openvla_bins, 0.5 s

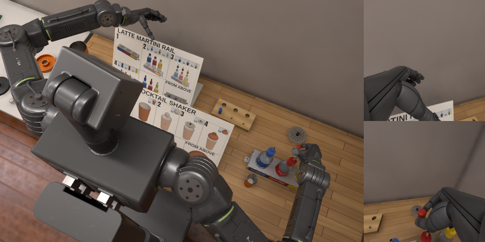R 404 96 1014, -28 -7 96, 86 -46 21, 3, tips 14 29 105, 13 52 106, 6 37 54, -9 35 48, -18 35 44. L -88 -345 1078, 70 55 45, -41 83 -38, 81, tips 13 10 103, 18 -89 104, 3 -90 105, -11 -90 102, -23 -88 86. Base. Camera 1243, 0 -42 -91

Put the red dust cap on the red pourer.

133 132 125 128 128 128 2 128 128 128 129 127 128 128 128 128 128 128 128 128 128 128 128 128 128 128 128 128 255 128 128 128 128 128 128 128 128 128 128 128 128 128 128 128 128 128 128
